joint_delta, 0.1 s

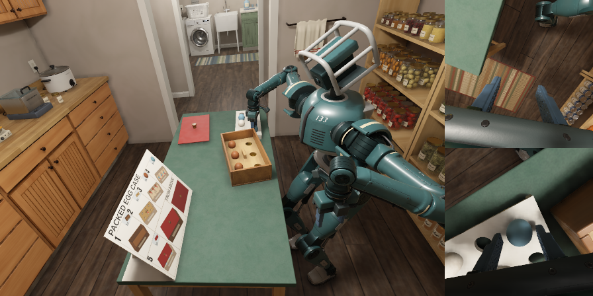R joints 83 116 -90 139 -93 84 -121, 214 -417 61, 0 -1 -100, 58 81 0, 56. L joints 120 93 -98 129 -76 108 -61, 290 380 179, 0 0 -100, -99 15 0, 60. Torso joints 372. Base. Camera 685 765 839, -17 -79 -58, -95 29 -10

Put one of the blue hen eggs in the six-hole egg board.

R494501485503479482498500 L502499502499502502501500 T499 B500500500
